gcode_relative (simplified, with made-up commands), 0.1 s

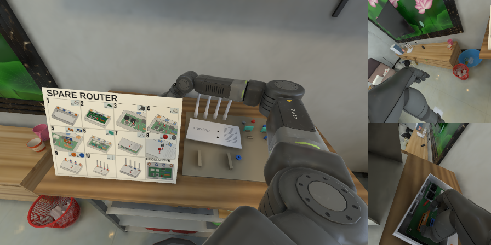R 553 -315 57, -6 11 -99, 90 45 0, 22, tips 15 21 124, 15 71 126, 7 44 65, -10 42 58, -22 41 52. L 297 418 327, 0 0 -100, -98 -17 0, 96, tips 15 12 123, 21 -106 124, 4 -106 125, -13 -107 122, -28 -104 102. Base. Head -39 40. Camera 111 -54 533, 52 -48 -70, -63 -77 7

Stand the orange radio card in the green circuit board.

T1 G91 G1 X0.0 Y0.0 Z0.0 A0.0 B0.0 C0.0 S7.1
